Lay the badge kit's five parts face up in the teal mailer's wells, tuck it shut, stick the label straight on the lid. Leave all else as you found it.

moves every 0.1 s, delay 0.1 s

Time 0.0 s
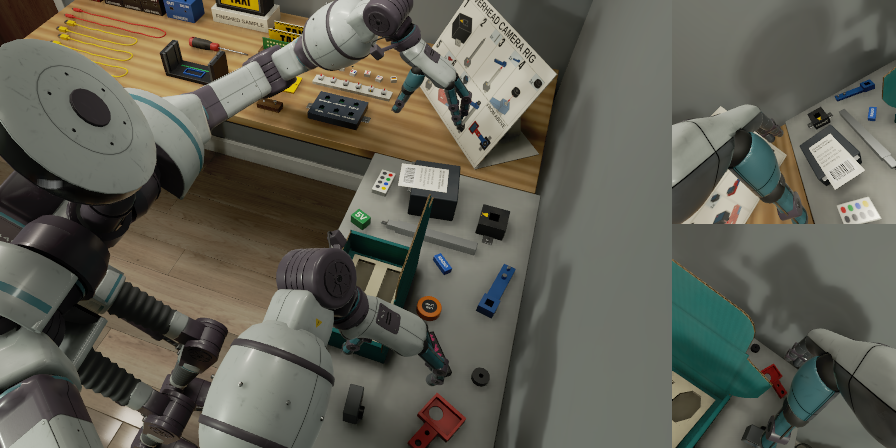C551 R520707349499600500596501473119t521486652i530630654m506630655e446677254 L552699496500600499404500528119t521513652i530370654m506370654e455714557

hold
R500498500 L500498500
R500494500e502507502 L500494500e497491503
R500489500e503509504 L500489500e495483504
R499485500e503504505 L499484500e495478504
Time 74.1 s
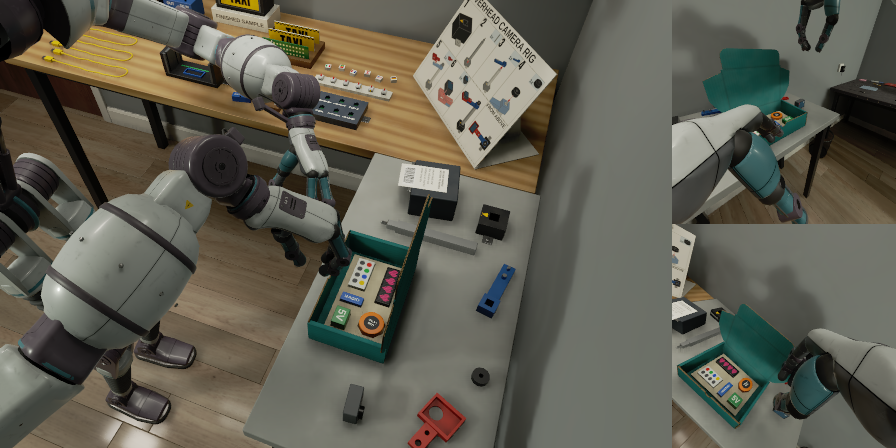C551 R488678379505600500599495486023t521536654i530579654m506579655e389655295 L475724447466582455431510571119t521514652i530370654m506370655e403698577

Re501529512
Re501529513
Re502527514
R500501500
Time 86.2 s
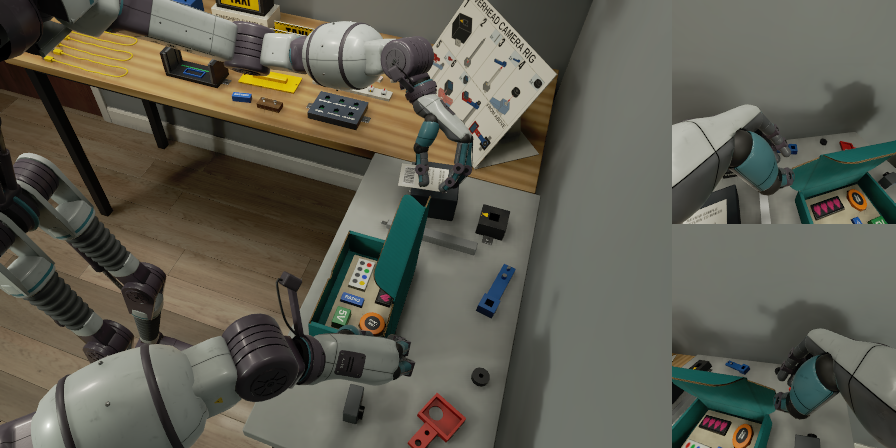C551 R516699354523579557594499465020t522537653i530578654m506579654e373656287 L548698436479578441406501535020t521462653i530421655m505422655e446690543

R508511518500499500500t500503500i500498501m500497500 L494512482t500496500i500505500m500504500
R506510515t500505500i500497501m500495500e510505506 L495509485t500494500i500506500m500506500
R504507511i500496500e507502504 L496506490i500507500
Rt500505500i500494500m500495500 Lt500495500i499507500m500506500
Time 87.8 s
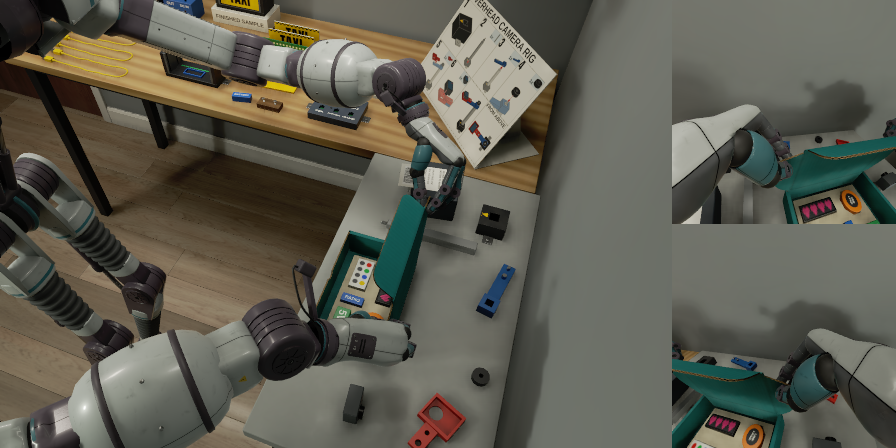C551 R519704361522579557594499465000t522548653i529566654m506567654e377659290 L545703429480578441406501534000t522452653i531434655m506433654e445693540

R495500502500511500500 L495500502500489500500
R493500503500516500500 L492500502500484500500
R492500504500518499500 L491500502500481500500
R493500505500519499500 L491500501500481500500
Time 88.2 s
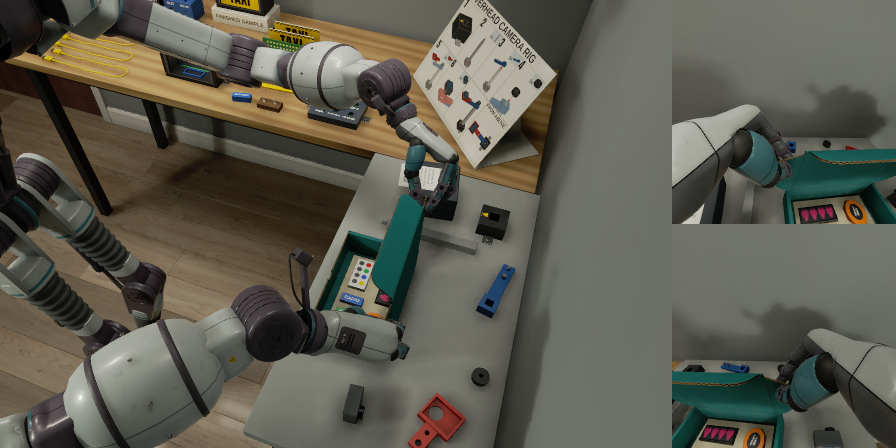C551 R517704362534579551585498447000t521548653i529566654m506568654e375665291 L543703430493578438401501513000t522453653i531435655m506433655e440697542

R494500505501520500500 L492500500500481500500
R494500506501520500500e507515510 L492500498500481500500
R494500507500520500500m501492497e510514512 L491501497500481500500m501508496
R494500508500519500500e514516515 L490500497500480500500
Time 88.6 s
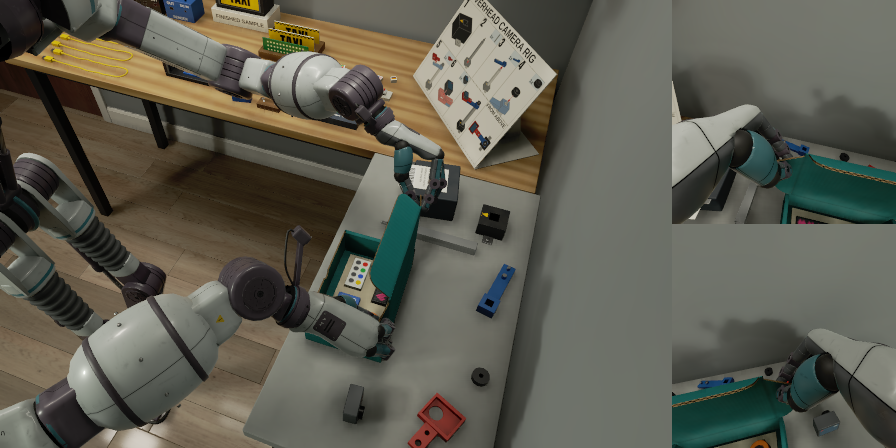C551 R515704363548578540566499425000t520549652i529565654m506570655e377672295 L540703430510578438401501485000t521452653i531436655m506431655e435704539

R495500510500519500500e517517518 L490500496500480500500
R496501511500520500500e520517520 L491501494500481500500
R497500512501520499500e522516523 L491501493500481500500
R497502512501519499500 L490502493499481500500
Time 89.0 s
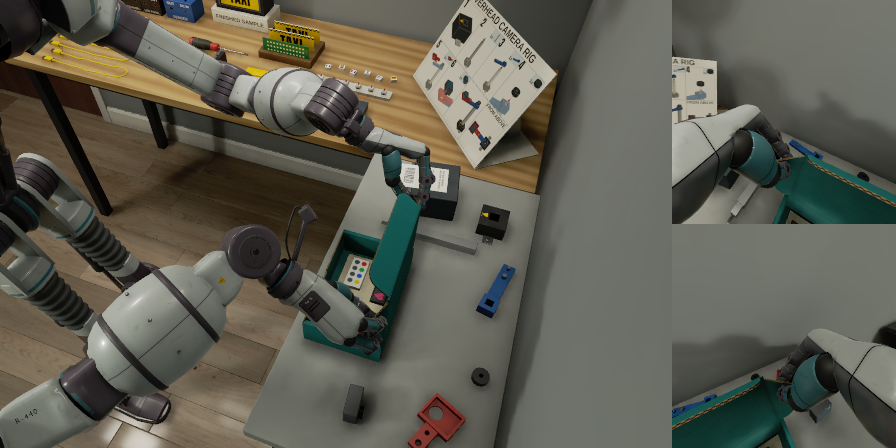C551 R513703366558578525541498409000t520549652i529566654m506570655e384678303 L537702430528578444410501457000t521452653i531435655m506431655e431712530

R497502513500519499500t504513496m500491496 L490502492499480500500
R495502517499516498500 L486503489499484498500
R493504524498508495500 L480505485498492494500e486513487
R490508526496502490500 L476508486497498490500e477515502
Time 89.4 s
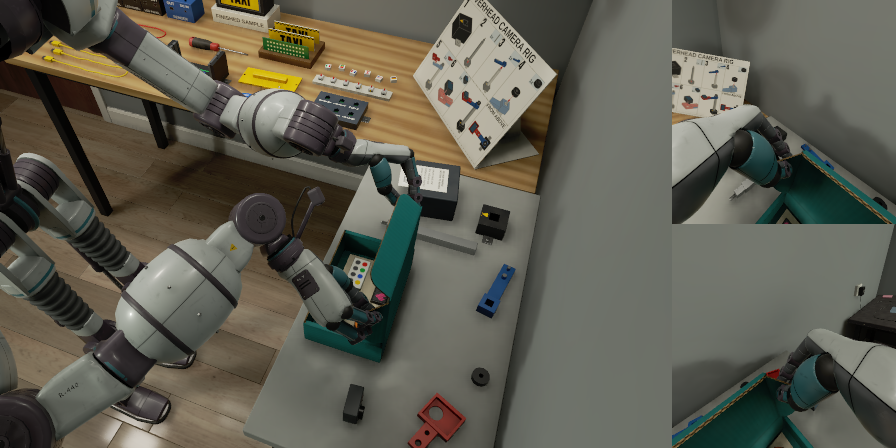C551 R511704371566575511520496402000t522549653i529569655m506566654e390685312 L533703427544574450422504438000t522451653i531432656m506434654e426718520

R487512524494500486500m500496498e493515507 L474511489495501486500t502486495m500504499e467518511
R484515521494499484500e488516504 L475515493494502483500i498516494m500501500e460519517
R484518518494498483500t499514494i500483494e484517503 L477518495494502482500e457518519
R484521516494497484500e483517503 L478521496495503484500t498486495m500502499e458515517
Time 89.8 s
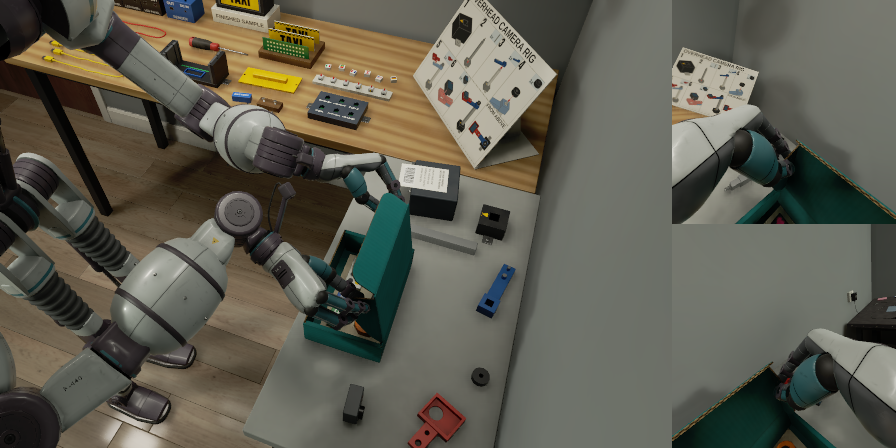C551 R504707377582558503515483403000t526550653i529574656m506564653e385692314 L524706427561557445426517435000t525451653i529426657m506436653e410725527

R485524515495497487500e484516504 L479524497496503487500e461513514
R485527514496497491500e486515505 L480528497496503491500e465510512
R487531513497497494500e487514505 L482532497497503494500e468508510
R489531510497497495500e485515506 L486532499498503495500t499494498i500511497m500501499e472506509
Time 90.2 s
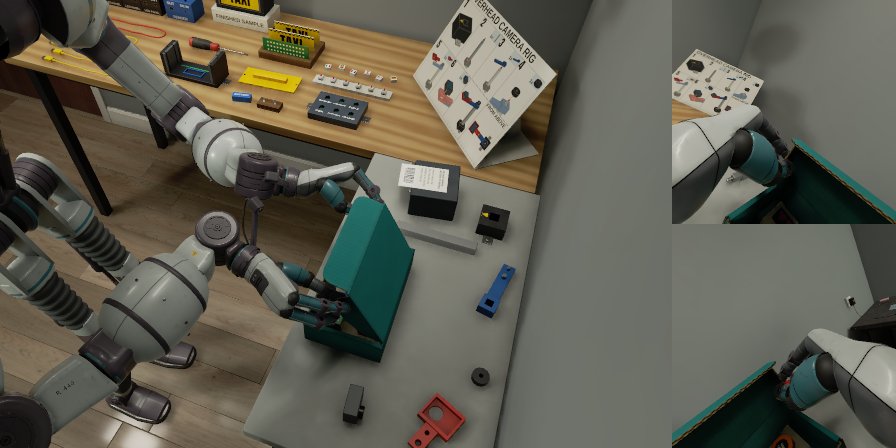C551 R497715380590543499512474404000t526551652i529576657m506564653e378698315 L515714429569543442429525434000t526450653i529425657m506436653e394730533

R491529506497497496500e480518507 L490530501499503495500t499500500i500501500m501500500e476504508
R493524504498497498500e481516507 L493525501500503497500t500501500i500501500m500499500e483502507
R496515502499497499500 L496515500500502498500i500501499m500499500e492500505
R499508501 L500508500t500501500i500502499m500499500e498499504
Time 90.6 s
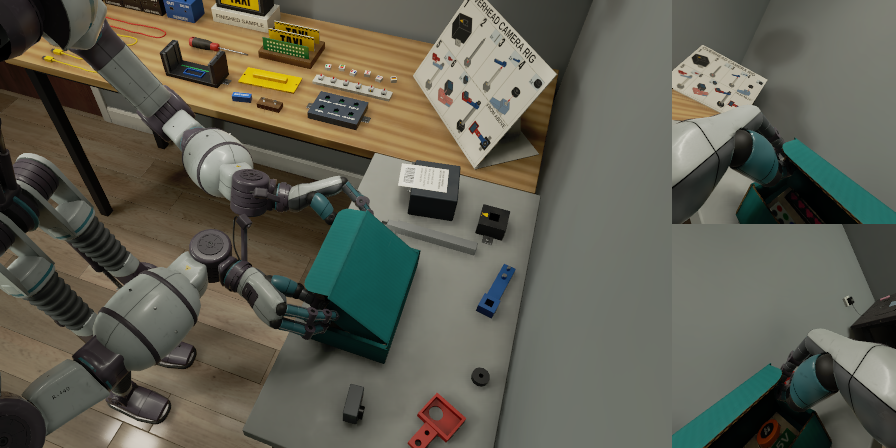C551 R493723380593537500511471405000t525550652i530574656m506564653e371704318 L512722431571537441430528434003t526452653i529421658m506435653e386731535

Rt499514495i499483494 L501506500t500502500i500502499m500498500e500499503
R501504501 Lt499505500i500499499m500494500e500499502
L501502499t498509500i501495498m500489500
R501504501 Lt497512500i501492498m500487500
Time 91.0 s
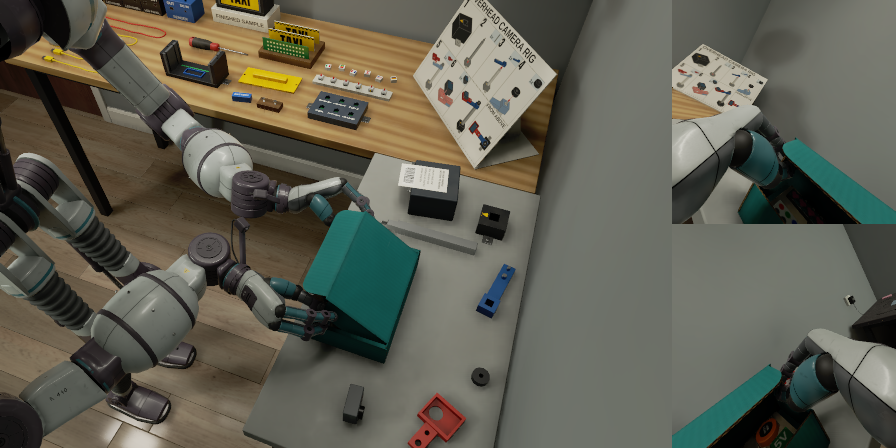C551 R493724380593537500512471405000t525549652i529573656m506564653e371704317 L512723431571537440430528435011t525456653i529418657m506429653e386731536

Lt497512500i501495496m499484500
Lt498507500i501498496m499489501
Lt498503500i500502499m500496501
Li500503501m500501501
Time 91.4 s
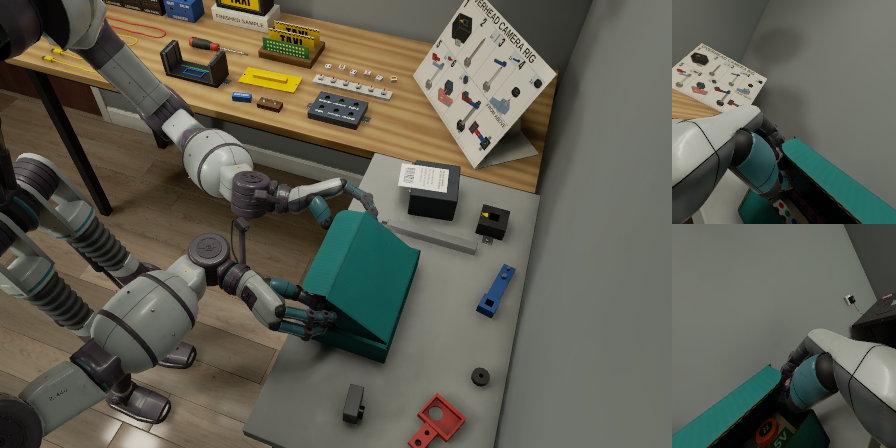C551 R493724380593537500512471405000t525549652i529573656m506564653e371704317 L512724431571538440430528435031t522467653i530414653m506415654e386731536

L501501500
Rt500515495i500484495 Li500502501
L501501500m500501500
hold
Li500502500
L499500501
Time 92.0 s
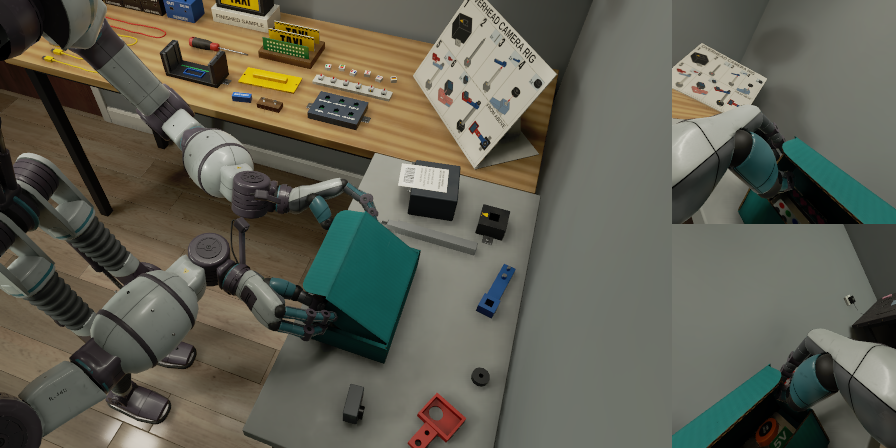C551 R493724380593537500512471405000t525549653i529573656m506564653e371704317 L512724431571538440430528435029t521467653i530417655m506417654e386731536

L495498505
L491495510501501500500t500502500i500499500m500498500
L491489516506504501500t500506500i500495500m500494500
L493483520512506501500t500507500i500492500m500493500
